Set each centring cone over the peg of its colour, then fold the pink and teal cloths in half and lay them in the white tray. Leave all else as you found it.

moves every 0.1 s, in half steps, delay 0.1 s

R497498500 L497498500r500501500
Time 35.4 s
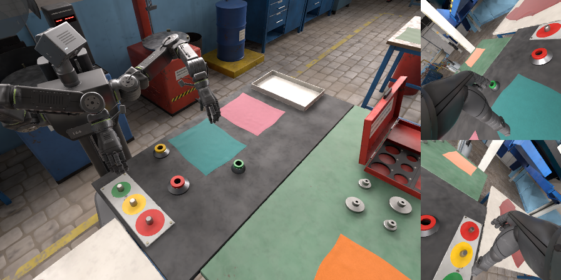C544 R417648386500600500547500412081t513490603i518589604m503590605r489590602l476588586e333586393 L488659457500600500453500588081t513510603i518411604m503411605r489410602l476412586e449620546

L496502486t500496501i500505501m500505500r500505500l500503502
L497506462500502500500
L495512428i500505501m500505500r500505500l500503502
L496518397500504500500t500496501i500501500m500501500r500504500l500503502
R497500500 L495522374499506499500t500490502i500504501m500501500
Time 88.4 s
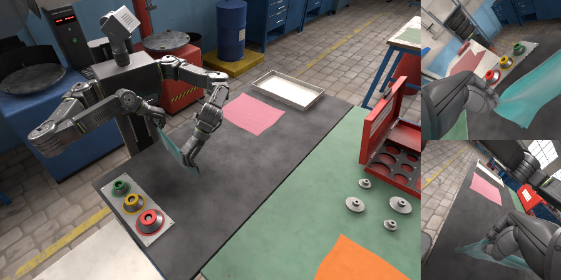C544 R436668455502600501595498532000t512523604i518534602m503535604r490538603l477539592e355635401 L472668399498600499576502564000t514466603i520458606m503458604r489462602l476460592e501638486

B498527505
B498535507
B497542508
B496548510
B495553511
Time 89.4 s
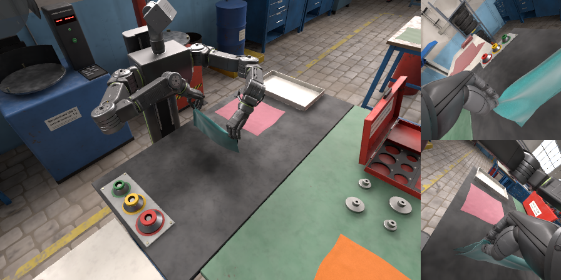C544 R482668492502600501592498539000t512523604i518534602m503535604r490538603l477539592e405635432 L522668439498600498572502570000t514466603i520458606m503458604r489462602l476460592e544638527

B493576515
B493576515
B493576515
B493576516
B494575515
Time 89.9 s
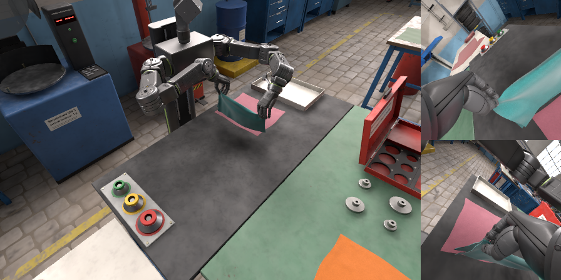C544 R511668519502600501590498544000t512523604i518534602m503535604r490538603l477539592e433635452 L553668468498600498568502573000t514466603i520458606m503458604r489462602l476460592e568638553

B494572514
B494568513
B495564513
B495560512
B496555511
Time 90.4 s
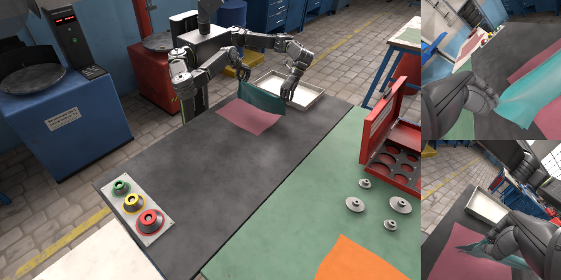C544 R538668547502600501588498548000t513523604i518534602m503535604r490538603l477539592e465635477 L583668498498600498565503576000t514466603i520458606m503458604r489462602l476460592e595638585

B496549510
B497542509
B497535507
B498528505
B498521504
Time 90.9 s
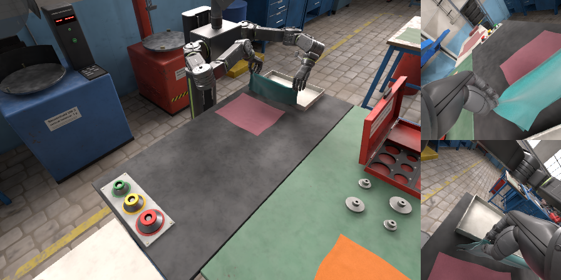C544 R556668566502600501586498551000t513524604i518534602m503535604r490538603l477539592e487635497 L603668519498600498562503578000t514466603i520458606m503458604r489462602l476460592e613638609

B499513503
hold
hold
hold
hold
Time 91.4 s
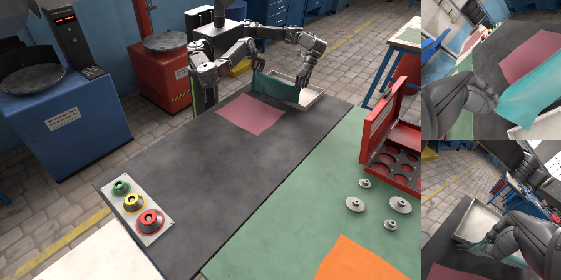C544 R558668569502600501586498551000t513524604i518534602m503535604r490538603l477539592e490635499 L605668522499600498562502579000t514466603i520458606m503458604r489462602l476460592e616638612

hold
hold
hold
hold
hold
